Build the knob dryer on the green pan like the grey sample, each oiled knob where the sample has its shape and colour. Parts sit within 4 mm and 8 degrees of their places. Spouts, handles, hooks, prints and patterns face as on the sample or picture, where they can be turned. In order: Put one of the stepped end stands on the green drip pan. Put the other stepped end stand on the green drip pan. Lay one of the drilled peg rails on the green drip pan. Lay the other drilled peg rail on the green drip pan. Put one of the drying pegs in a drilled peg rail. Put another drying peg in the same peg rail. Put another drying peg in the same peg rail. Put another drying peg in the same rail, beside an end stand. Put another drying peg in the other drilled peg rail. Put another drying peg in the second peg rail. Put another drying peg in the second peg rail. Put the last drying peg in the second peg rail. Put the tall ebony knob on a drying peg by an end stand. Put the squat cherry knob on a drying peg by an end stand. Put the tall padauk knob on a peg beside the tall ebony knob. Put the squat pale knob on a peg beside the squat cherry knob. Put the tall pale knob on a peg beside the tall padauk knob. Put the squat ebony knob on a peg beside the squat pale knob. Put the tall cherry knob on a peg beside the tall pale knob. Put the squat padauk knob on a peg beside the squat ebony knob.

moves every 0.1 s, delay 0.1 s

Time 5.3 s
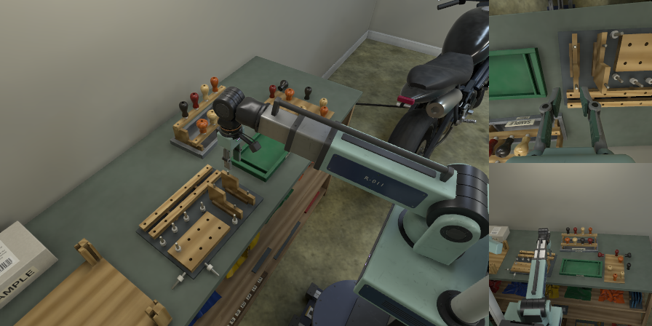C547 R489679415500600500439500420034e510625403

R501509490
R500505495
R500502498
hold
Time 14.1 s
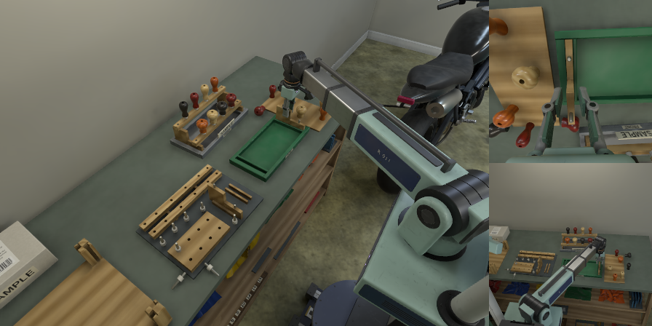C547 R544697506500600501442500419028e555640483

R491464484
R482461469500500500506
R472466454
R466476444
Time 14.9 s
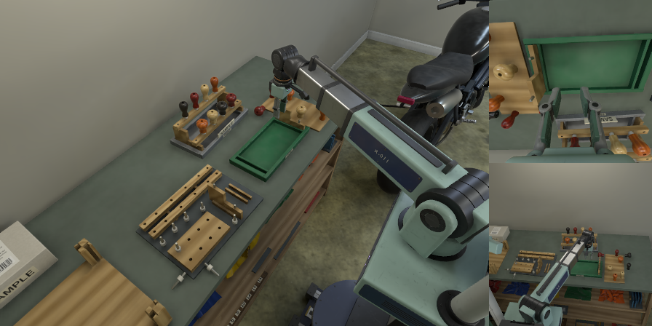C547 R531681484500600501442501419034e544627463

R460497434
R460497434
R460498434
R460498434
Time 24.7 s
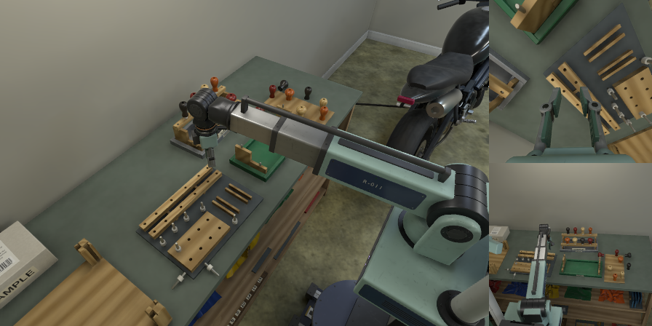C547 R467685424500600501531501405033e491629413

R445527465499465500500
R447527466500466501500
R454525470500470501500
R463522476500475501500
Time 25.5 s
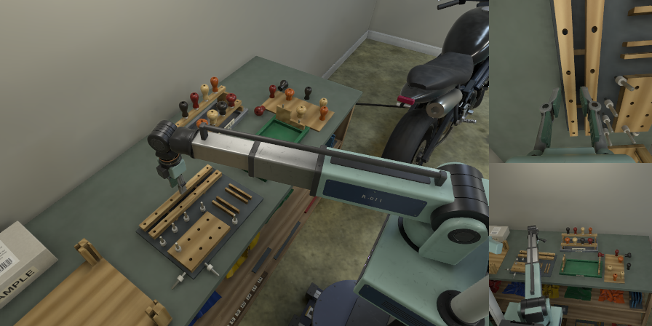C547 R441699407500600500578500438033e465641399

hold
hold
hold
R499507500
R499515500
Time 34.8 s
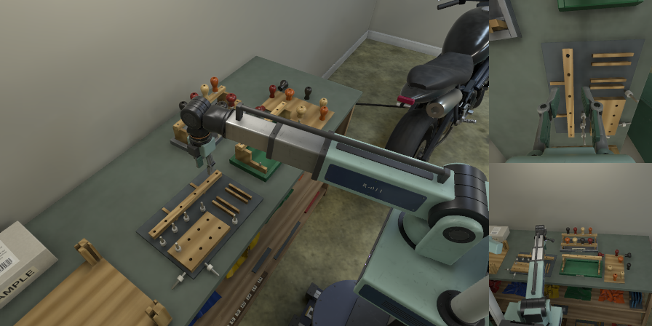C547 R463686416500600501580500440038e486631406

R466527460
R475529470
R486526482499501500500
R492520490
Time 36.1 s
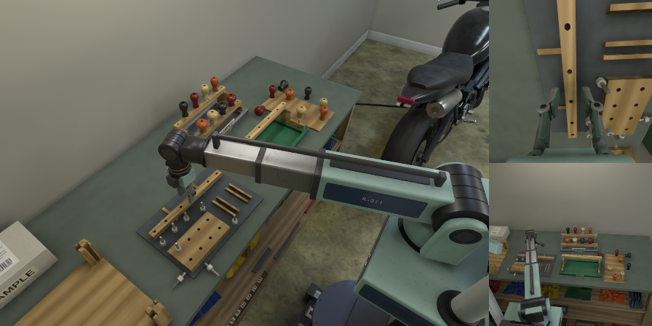C547 R449701400500600500579500439038e473644393

R500520500
R500515500
R500510500
hold
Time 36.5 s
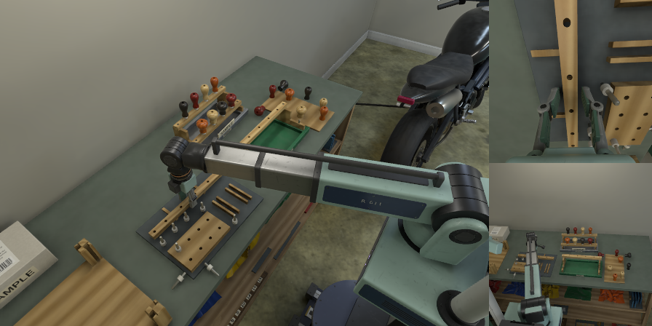C547 R449709400500600500579500439038e473650393

hold
R500500500500500500462
hold
hold
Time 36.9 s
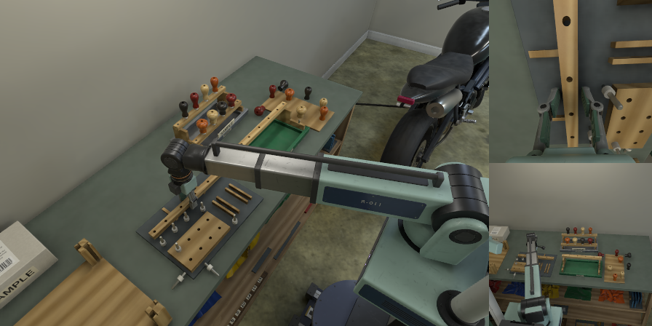C547 R449709400500600500579500439038e473650393

hold
hold
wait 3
R500489500
R501477501
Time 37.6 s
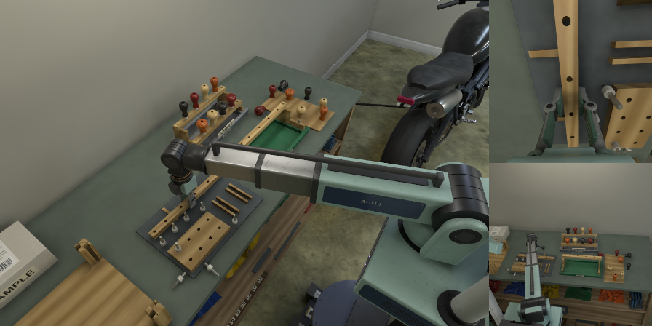C547 R449709400500600500579500439023e473650393

R503459502
R506447505
R512439510
R519438515500499500500
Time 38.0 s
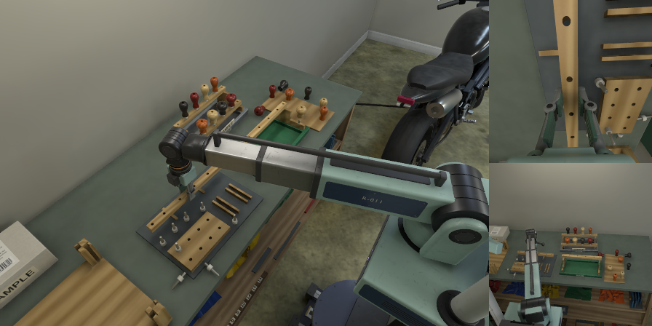C547 R450697401500600500579500439023e474642393

R530444523
R539454530
R547468537
R552481541
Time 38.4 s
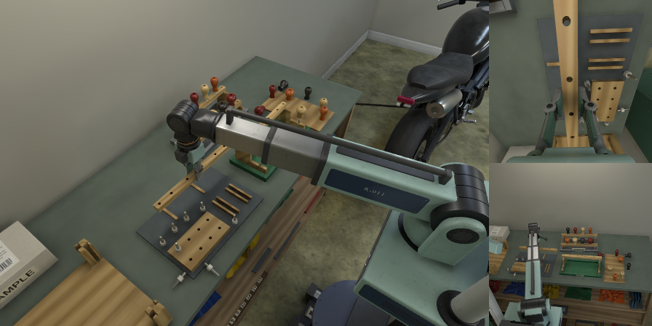C547 R462678410500600500580500440023e485624401

R554493543
R556500544
R556504544
R557505545
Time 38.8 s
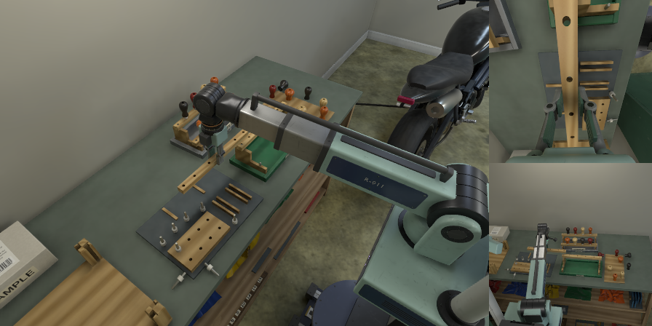C547 R477677422500600499580500440023e497623409

R557505545501499500500
R557505545
R556505544
R556506544
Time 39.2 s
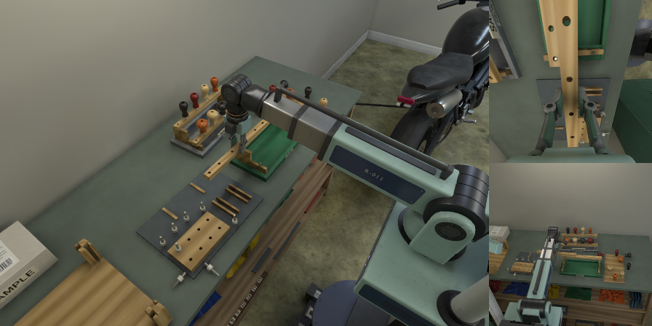C547 R497679438499600500581500441023e517625423

R556506544
R556506545
R556508545
R556511544500499499500
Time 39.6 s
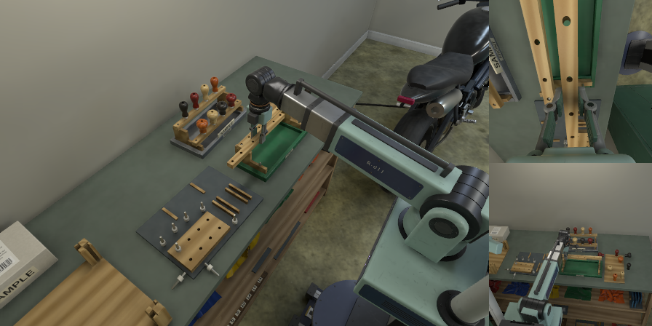C547 R512681450499600500581501441023e529626431

R554517542
R550523539
R539528530
R527530521
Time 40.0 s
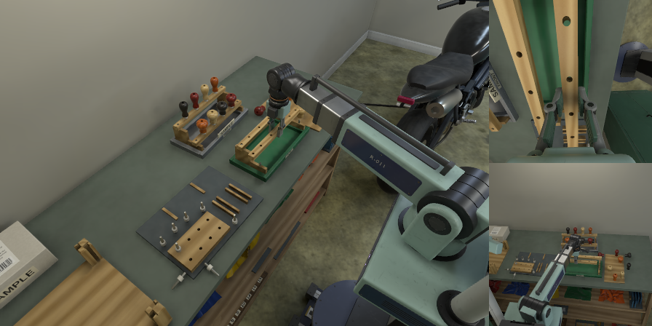C547 R529686463500600499581500442023e543630443

R515527512
R507521506
R503513502
hold
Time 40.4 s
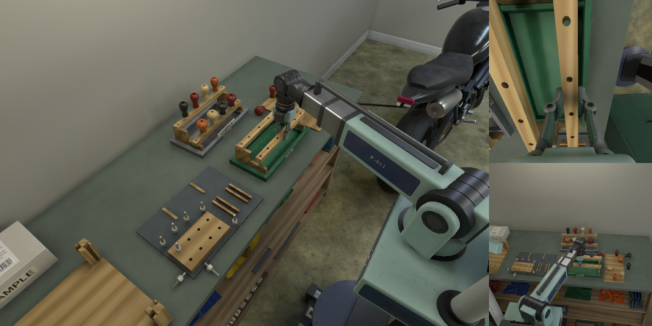C547 R534695467500600500581500442023e549638447

hold
hold
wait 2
R499502500
R499504500
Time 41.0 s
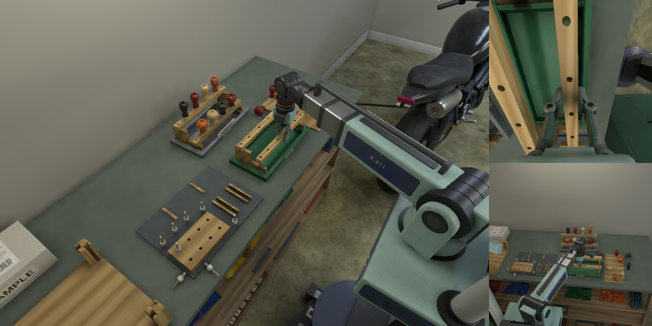C547 R534695467500600500581500442023e549639447

R499506500
R500507500
R500507500
R500507500
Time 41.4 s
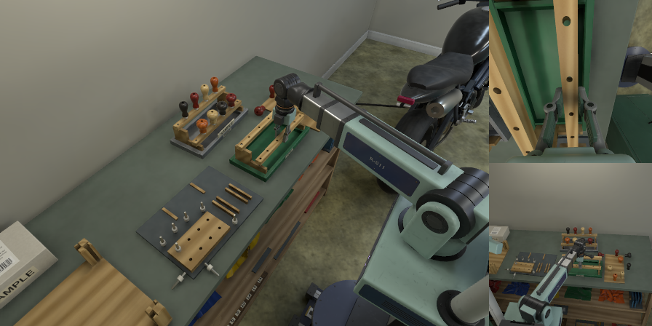C547 R534697467500600500581500442023e548640447

R500507500
R500507500
R500507500
R500507500
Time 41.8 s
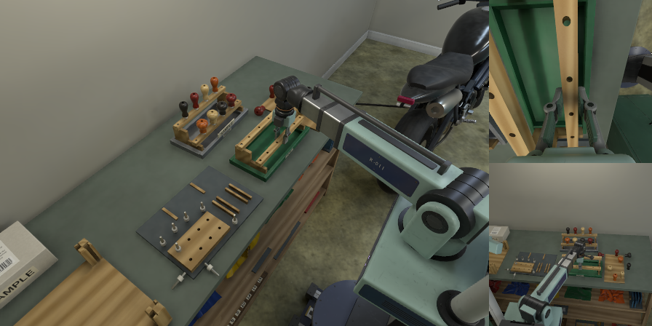C547 R534700467500600500581500442023e548642447

R500507500
R500506500
R500505500
hold
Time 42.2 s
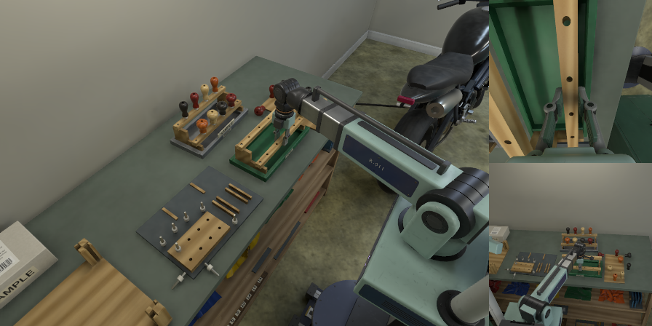C547 R534702467500600500581500442023e548644447

hold
R500500500
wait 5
R500500500500500500512
hold
hold
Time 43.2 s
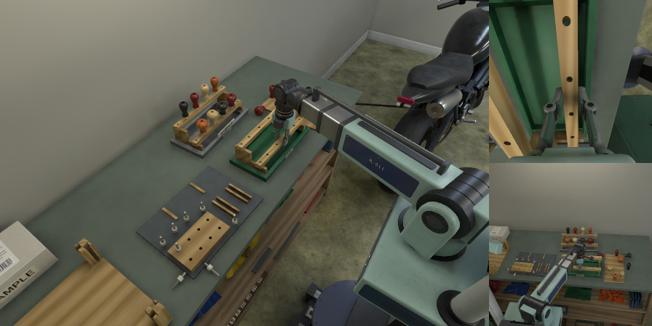C547 R534702467500600500581500442026e548644447

hold
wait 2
R500489499
R499477497
R493467485
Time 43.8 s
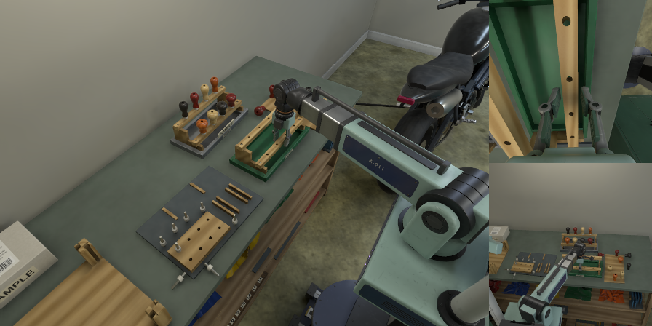C547 R534702467500600500581500442035e548644447

R485465470500500500489
R477471454
R471480444
R469490438
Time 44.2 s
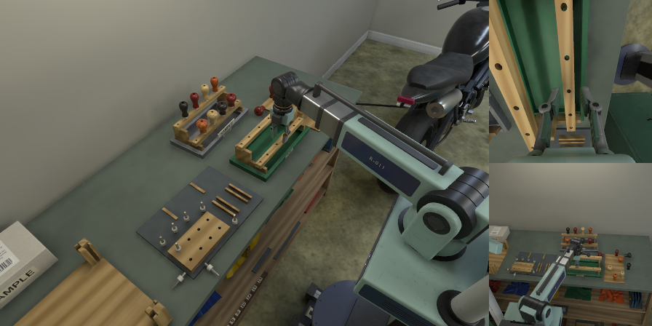C547 R530691460500600500581500442034e546635440

R468497435
R467500434
R467502434
R467503434
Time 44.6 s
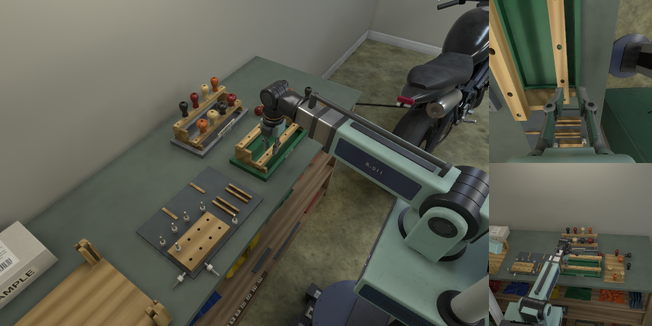C547 R519689438500600500581500441024e536633418

R467504434
R467504434
R467504434
R467504434
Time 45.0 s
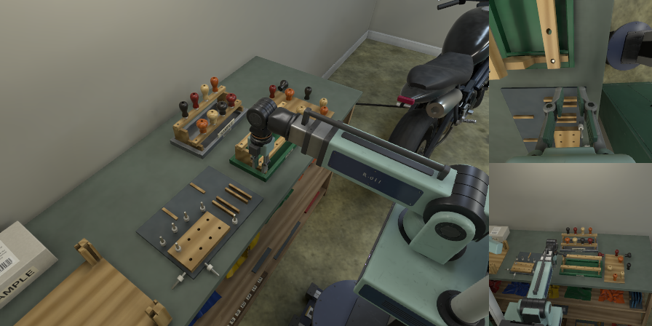C547 R510690419500600500581500441024e530634405

R467504435
R467504435
R468505438500499501500
R472506445
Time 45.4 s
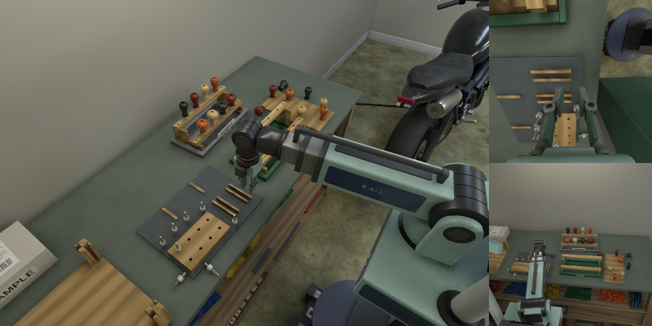C547 R499691399500600500581500442024e522635389

R477507454
R484508467499500500500
R489508478
R494505488
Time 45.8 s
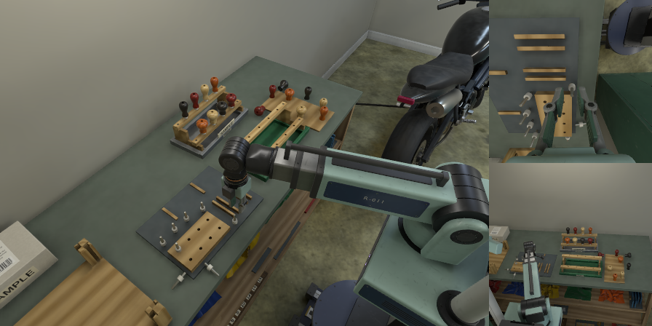C547 R491693383500600501582501442024e515637376

hold
R499501498
hold
hold
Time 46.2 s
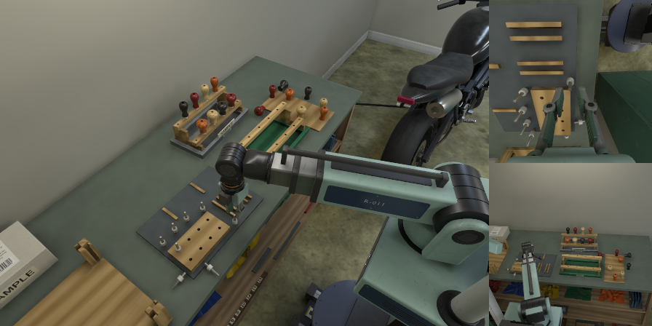C547 R490694380500600500581500442024e514638374

R500508500
R500515500
R499521500
R500523500
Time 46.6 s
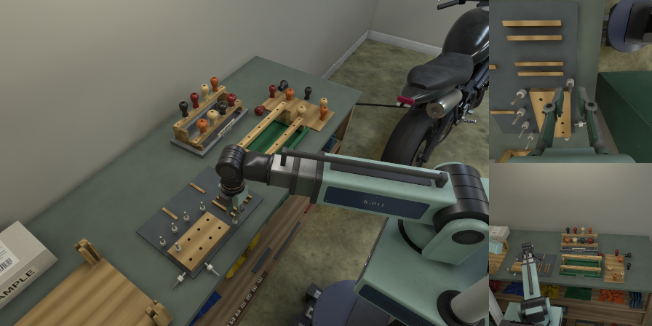C547 R490697380500600500581500442024e514639374

R500520500
R500516500
hold
hold
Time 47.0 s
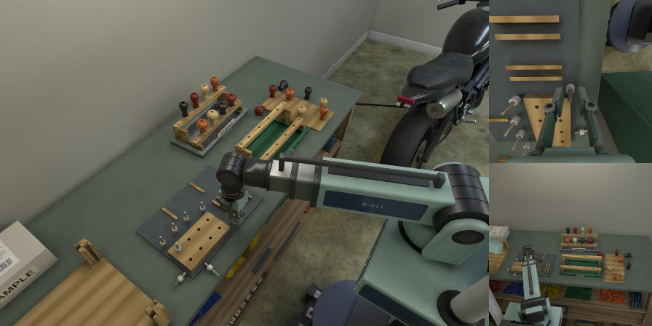C547 R490703380500600500581500442024e514645374

hold
R500501500500500500476
hold
hold
hold
